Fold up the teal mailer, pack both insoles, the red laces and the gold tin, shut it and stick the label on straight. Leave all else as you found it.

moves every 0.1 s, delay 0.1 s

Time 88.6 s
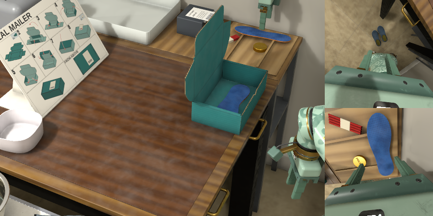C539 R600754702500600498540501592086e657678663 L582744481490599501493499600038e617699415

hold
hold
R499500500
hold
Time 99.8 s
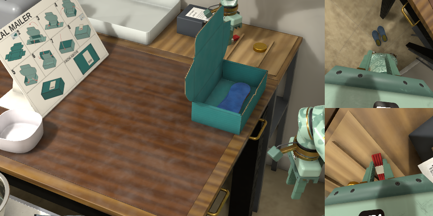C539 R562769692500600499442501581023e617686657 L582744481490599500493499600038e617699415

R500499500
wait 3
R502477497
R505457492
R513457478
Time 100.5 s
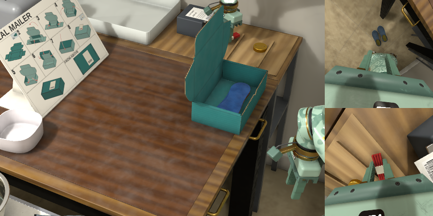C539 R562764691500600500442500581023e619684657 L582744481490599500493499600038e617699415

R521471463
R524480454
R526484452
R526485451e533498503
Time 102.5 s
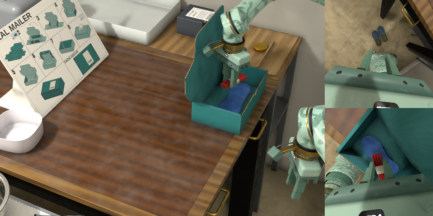C539 R553746591501600500442501581023e601682647 L582744481490599500493499600038e617699415

R494500489
hold
hold
hold
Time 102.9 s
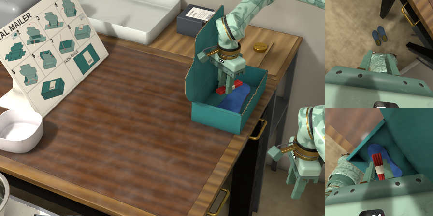C539 R550747586500600499442501581023e595683642 L582744481490599500493499600038e617699415

hold
R500519500
R500538499
R500548499501499500500
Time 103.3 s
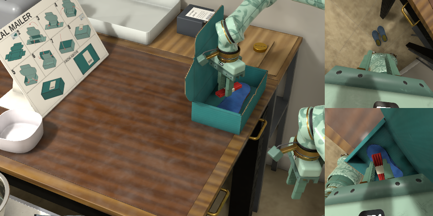C539 R550752586500600499442501581023e595684642 L582744481490599500493499600038e617699415

R500544499
R501529499
R501512500500500500514
hold
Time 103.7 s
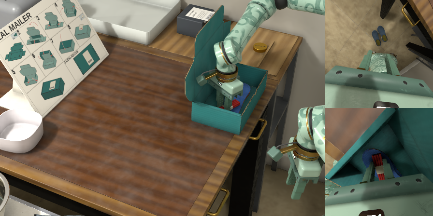C539 R550767585500600500441500581025e594691639 L582744481490599500493499600038e617699415

hold
hold
R500496500
R500477500
R501456501
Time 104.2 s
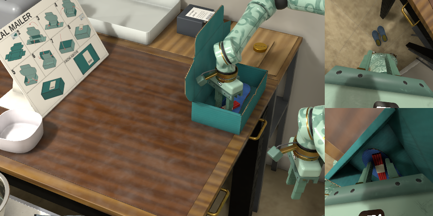C539 R550766585501600500441500581037e593692639 L582744481490599500493499600038e617699415

R505449507500502500500
R509454516500505500505
R515471530500509500500
R522488543500512500503
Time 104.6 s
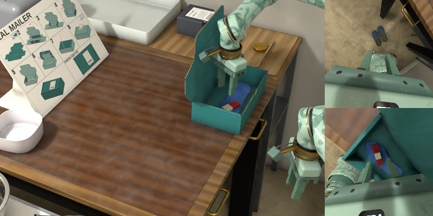C539 R553746592500600500447500585042e600683646 L582744481490599501493499600038e617699415

R526498550500513499500
R526499551500514499504
R526499550500514499500
R526499550501514500503
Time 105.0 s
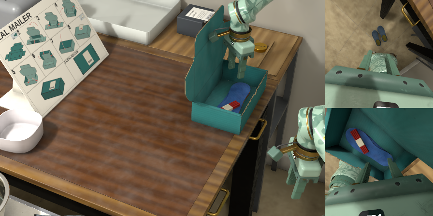C539 R563745612500600499464501593049e619681658 L582744481490599501493499600038e617699415

R526499550501513500500
R526499549500514499504
R526499549500514499500
R525499550500514500503e543498505
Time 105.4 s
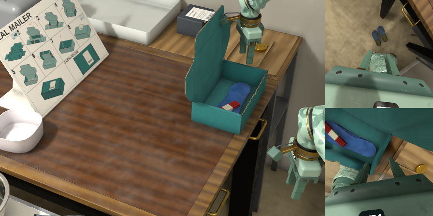C539 R572745631500600500481501598056e634678662 L582744481490599501493499600038e617699415

R525500550500514500500
R525501549500514500504
R524503550501514499500
R521503551501514499504
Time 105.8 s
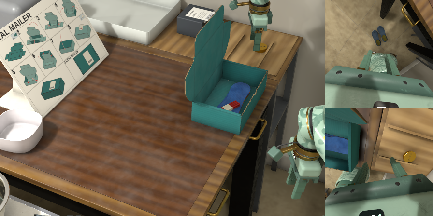C539 R582745652500600499501501600063e651677663 L582744481490599501493499600038e617699415

R520505552500514500500e518501498
R519508551500514500500e515504498
R518517547501512500500e508505499
R515523539501509500500e504504499
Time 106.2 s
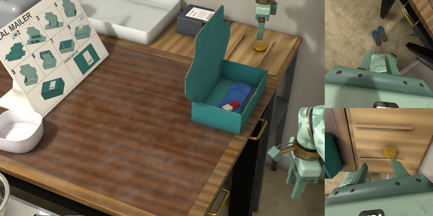C539 R590748673500600499522501598067e659677663 L582744481490599501493499600038e617699415

R510517524501505500500e500504500
R504506509501502500503
hold
hold
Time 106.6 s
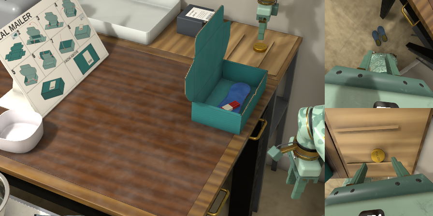C539 R594754682500600500528500596070e660678663 L582744481490599500493499600038e617699415

hold
hold
R499516498
R499532496
R499536497
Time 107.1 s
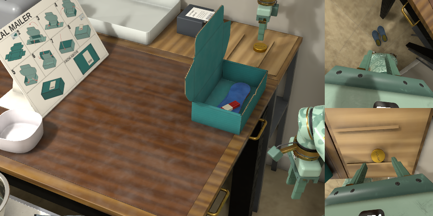C539 R594756681501600500528500596070e659679663 L582744481490599501493499600038e617699415

R500530499
R500519499e495505500
R500509500
hold
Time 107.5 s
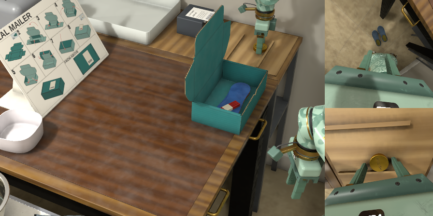C539 R593769681501600500528500596070e654680663 L582744481490599500493499600038e617699415

hold
R501499500500500500470
hold
hold
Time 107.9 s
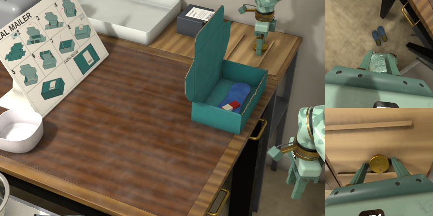C539 R593769681501600500528500596065e654681663 L582744481490599500493499600038e617699415

hold
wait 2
R500478498
R498457493
R494453481e512493499
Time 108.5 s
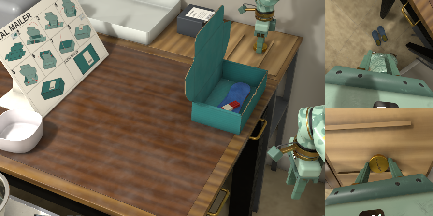C539 R593767680500600500528500596050e656680663 L582744481490599500493499600038e617699415

R489462468
R484471459
R483477454
R482484450
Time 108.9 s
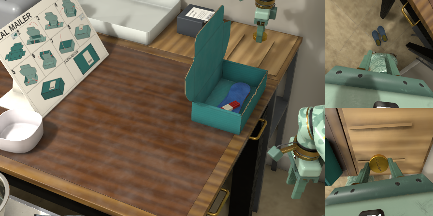C539 R588749666500600500528499596050e657676663 L582744481490599500493499600038e617699415

R482490449e480501502
R481495448e473504501
R480498448
R480500449
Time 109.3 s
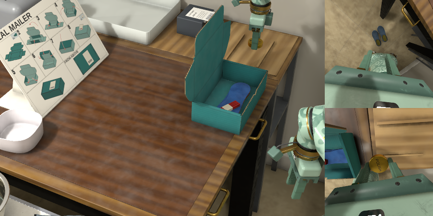C539 R581745648500600500528499596050e650676663 L582744481490599500493499600038e617699415

R480498449
R481499449
R480500449
R476502451
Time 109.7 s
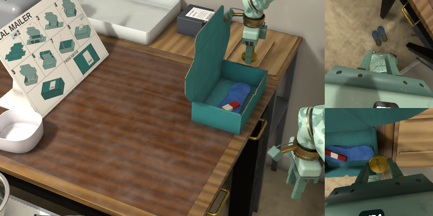C539 R573745626501600500528499596050e634678662 L582744481490599500493499600038e617699415

R474503457e455506486
R482502473
hold
hold
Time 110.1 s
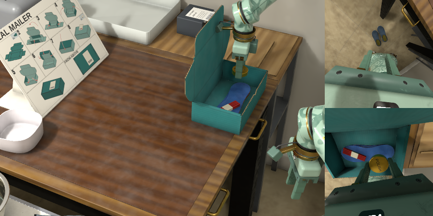C539 R564747609501600500528499596050e617681657 L582744481490599500493499600038e617699415

hold
hold
hold
hold
hold
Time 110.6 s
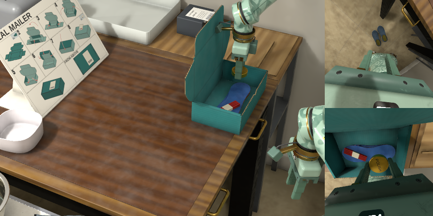C539 R564747609501600500528500596050e617681657 L582744481490599500493499600038e617699415

hold
R501518501
R501537502
R500548502500499500500
R500544502
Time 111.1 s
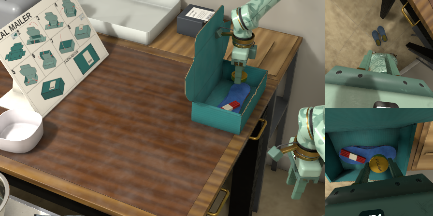C539 R564754609501600500528500596050e616683656 L582744481490599500493499600038e617699415

R501529501
R501512500500500501514
hold
hold
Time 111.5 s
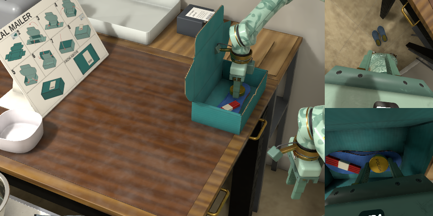C539 R564767610501600500527500596052e614686655 L582744481490599500493499600038e617699415

hold
R501496501
R501479501
R500460500
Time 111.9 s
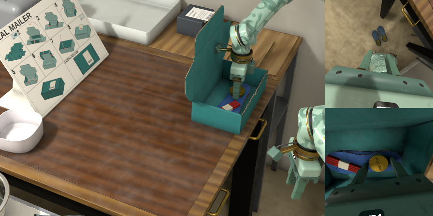C539 R564765610501600500527500596064e614686655 L582744481490599500493499600038e617699415

R501450500
R501451500
R501469500
R500488500
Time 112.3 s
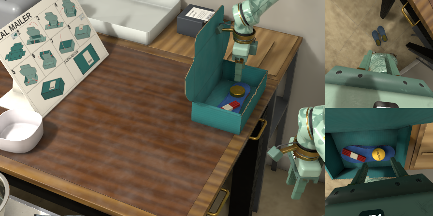C539 R564746610500600500527500596064e618682657 L582744481490599500493499600038e617699415

hold
hold
hold
R500499499
R499500498 B500500499
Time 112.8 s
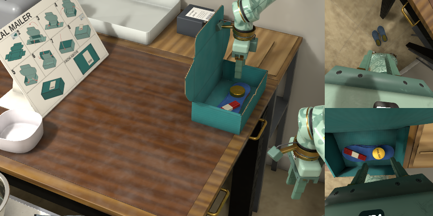C539 R564745610500600500527500596064e618681657 L582744481490599500493499600038e617699415

R498500497500499500500 B500500497
R498500496 B500500495
R497499495500499500500 B500500494
R496499493500498500500 B500500492
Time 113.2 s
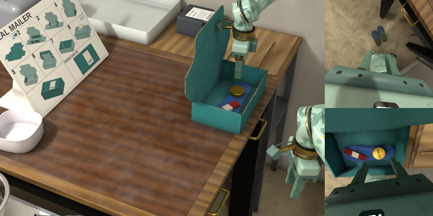C539 R564746610501600500527500596064e617681657 L582744482490599501494499600038e616699416

R495499491 B500499491
R495499491500498500500 B499499490
R494500490500498500500 B499500489
R494499488500497500500 B500500487
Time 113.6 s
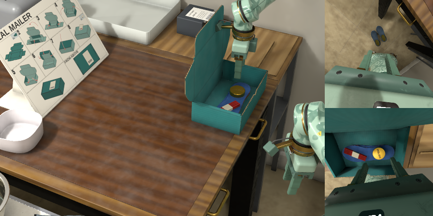C539 R564745610501600500527500596064e617682657 L581744486490599501497499600038e613699418

R493499487500497501500e488498494 B500499486
R491500487500497501500 B500499485
R491500486500497500500 B500499484
R491499484500497500500 B499499483
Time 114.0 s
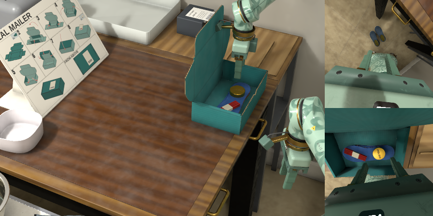C539 R564745610500600500527500596064e617682658 L579744490490599501501499600038e609699421

R490499483500496500500 B499499482
R491499483499496500500 B500499481
R490499482499496500500 B500499480
R488500481500496500500 B499499479
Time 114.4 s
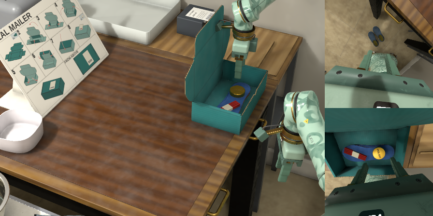C539 R564745610501600500527500596064e617683658 L577744496490599502506499600038e603699426

R488499480500495501500 B499499478
R488499479500495501500 B499499477
R488499479500496500500 B500499477
R488500479500496500500 B500499476
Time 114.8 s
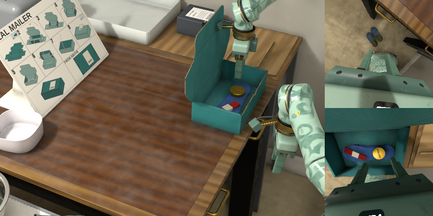C539 R564745610500600500527500596064e617684658 L575744504490599502513499599038e597699432

R487499478500495500500 B499499476
R487499478500495501500 B499499475
R487499477500495501500 B499499475
R486500477500495500500 B500499474
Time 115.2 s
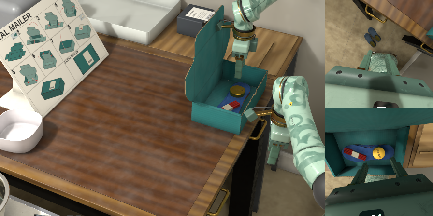C539 R564745610500600500527500596064e618684657 L574744514490599503521499598038e589699440

R486500476500495500500 B500499474
R486499476500495500500 B499499474
R487499477500495501500 B499499475
R487499477500495501500 B499499474
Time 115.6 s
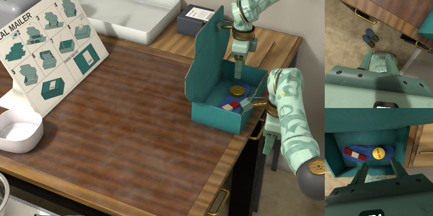C539 R564745610501600500527499596064e619685656 L573744522491599504527499596038e584699447

R486500476499495500500 B500499474
R486499476500494500500 B500499475
R487499477500495501500 B499499475
R487499478500495501500 B499499475
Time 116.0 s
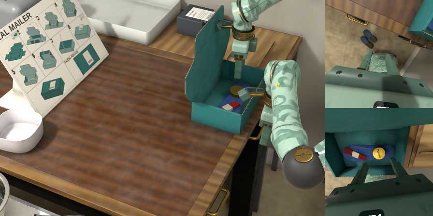C539 R564745610501600500527500596064e620685654 L572744531491599504534499594038e578699455

R488499478500495500500 B499499475
R487500478500495500500 B500498476
R487500478500495500500 B500499476
R488499479500496501500 B499499477
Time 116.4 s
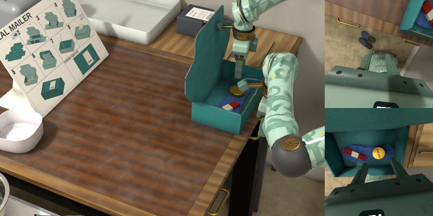C539 R564746610501600500527500596064e622686652 L573744539491599505541499591038e573699464

R488499479500496501500 B499499477
R489499480500496501500 B499499478
R489499482500496500500 B500499479
R489499482500496500500 B500499480
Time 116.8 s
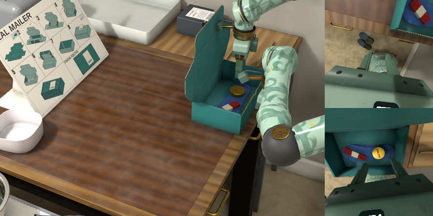C539 R564746610500600500528500596064e624686649 L574744547492599506547499588038e569699472

R489499483500496500500 B500499481
R491500483500496500500 B499499482
R492499484500496501500 B499499483
R492499485500497501500 B500499484
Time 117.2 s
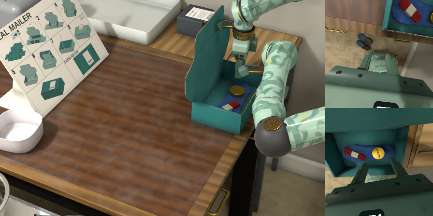C539 R564746610501600500527500596064e626686646 L575744554492599506552499586038e566699479

R492499487500498500500 B500500485
R492500488500497500500 B500500486
R494499488 B499499487
R495499490500498501500 B499499489
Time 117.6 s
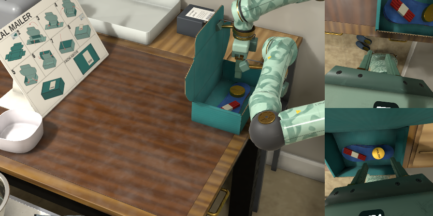C539 R564745610501600500527500596064e627686644 L576744559492599507555499583038e564699485

R495500492500498500500 B500500490
R495500492500498500500 B500500492
R496500493 B500500493
R498499495500499501500 B500499494
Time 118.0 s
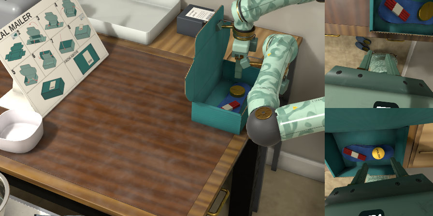C539 R564746610501600500527500596064e628687642 L577744562493599507558499582038e563699488

R498499496500499500500 B500499495
B500500497
R499499498
hold
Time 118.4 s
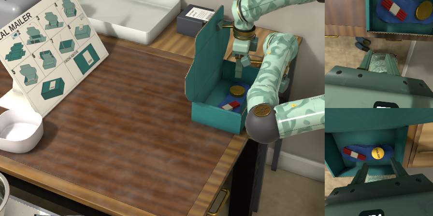C539 R564746610501600500528500596064e629687642 L578744564493599507559499581038e562699490

hold
hold
R508489514498489501494 L483490496500511499500
R516479527496478503488 L466480493501521498500
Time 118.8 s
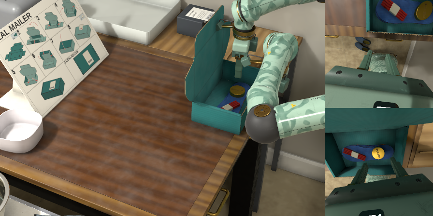C539 R565744612500600499522501597064e630686644 L575742563493600507563499578038e562698489

R520474535496472504500 L458475492501526497500
R521475535496472504494 L459476492502527497500
R520475535496472504500 L458476492502527498500
R520475535497472504495 L458476492502527499500e500497497
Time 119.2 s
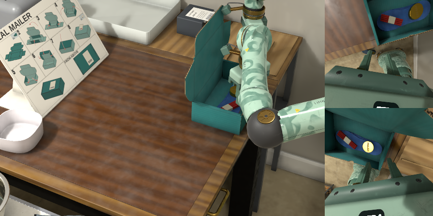C539 R573734627496600492483507598046e642685658 L557732559500599511587494548038e562695483

R518474534497471504500 L458475493503527499500e499497502
R513474533497470505500 L458475494503528499500e498495507
R499475530498470505500 L458475500503529500500
R485476526500470505500 L459475507504531502500
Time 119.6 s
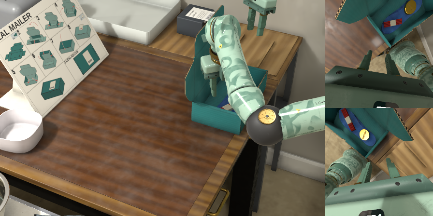C539 R578724639494599486448508585041e649684664 L542723557506599513599492515038e561694484

R473476520501469504500 L460476514504532503500
R467478517501470504500 L462477518503531504500
R464484512501476504500 L466482523503526504500e501481546
R464490509501482503500 L470489525502520503500
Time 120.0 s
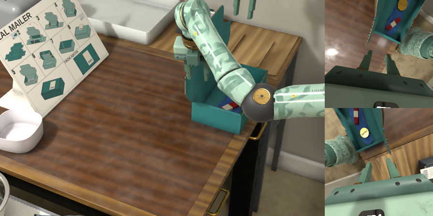C539 R566715647495598483417505555041e641680657 L525714563510598515595495470038e560689498

R474495504502489502500 L480494519501512503500
R488498500 L492498509
L499498502500501502500
hold
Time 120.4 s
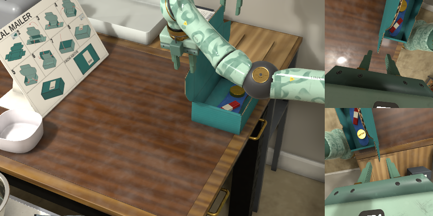C539 R557714649495598483410503543041e629675643 L518712569510598515590497456038e561683513

R500499500500500500500
R500500500 L500500500
hold
hold
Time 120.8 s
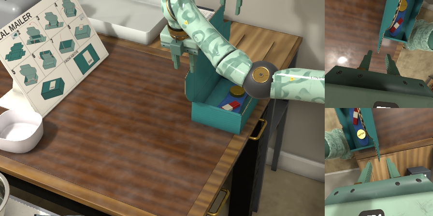C539 R557714649495598483410503543041e629674642 L518712569510598515590498456038e561683513

hold
R502514496501505501489 L503514502500498501492
R503528493501508501500 L506529504500497501500
R502533493500506501500 L506534505
R500527495 L504527505
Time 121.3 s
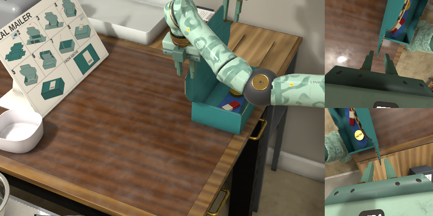C539 R558721647493599485413501549030e632680646 L520720570509599515591498459030e562688511

R500516496 L503515502
hold
L501499500
R501499500500500500469 L501500500500500500470
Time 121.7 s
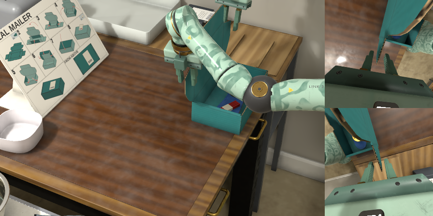C539 R558727646492598485414501550030e633685648 L520725571508598515591498459030e562693511

hold
hold
hold
hold
hold
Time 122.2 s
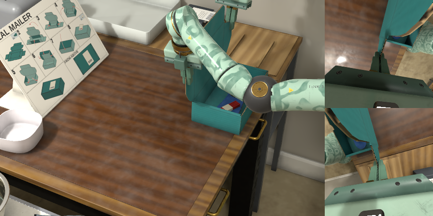C539 R558727646493598484413502550002e633685647 L520725571508599515591499459002e562693511

R504499497501512501500 L505498497500488501500
R508499494501523501500 L510498494500477501500
R511499491501527501500 L514499494500472501500
R510500491500528501500 L514499496500471501500
